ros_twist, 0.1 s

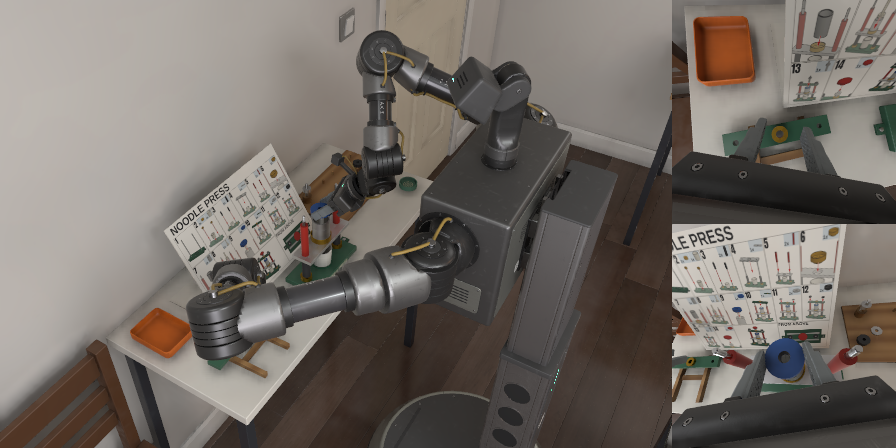R 488 -23 205, 70 14 -69, 20 -98 0, 49. L 520 311 86, 45 -17 -88, -35 -94 0, 48. Base. Camera -260 1092 1322, 40 -64 -66, -85 -53 -1

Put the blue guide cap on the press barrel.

right_twist: {linear: {x: 0.011, y: -0.006, z: -0.020}, angular: {x: -0.07, y: 0.27, z: 0.00}}
right_gripper: {position: 0.038}
left_twist: {linear: {x: 0.000, y: 0.000, z: 0.000}, angular: {x: 0.00, y: 0.00, z: 0.00}}
left_gripper: {position: 0.048}
cmd_vel: {linear: {x: 0.000, y: 0.000}, angular: {z: 0.00}}
